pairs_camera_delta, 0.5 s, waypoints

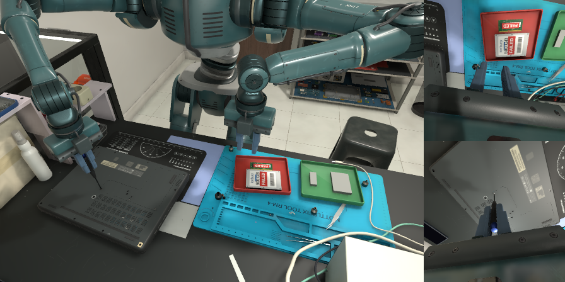R -316 64 687, 4 73 68, 64 -54 55, 10. L 91 14 687, 4 73 68, 92 23 -31, 28. Base. Camera 625, -3 -74 -67

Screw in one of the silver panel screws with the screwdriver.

R: position x=-1 y=-3 z=-2 rotation rx=-1.5 ry=-27.0 rz=-24.9 grip=-10 | L: position x=+0 y=+0 z=+0 | base forward=+0 left=+0 turn_left=+0.0
